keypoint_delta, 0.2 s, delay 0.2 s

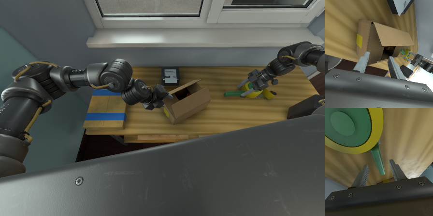R 491 623 448, -42 91 -4, 8 0 -100, 56. L 19 513 305, 53 79 31, 68 -62 39, 51. Base. Camera 691, 0 89 46, 100 0 0

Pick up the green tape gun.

R499545499501500501501500501 L500500500 B500500500
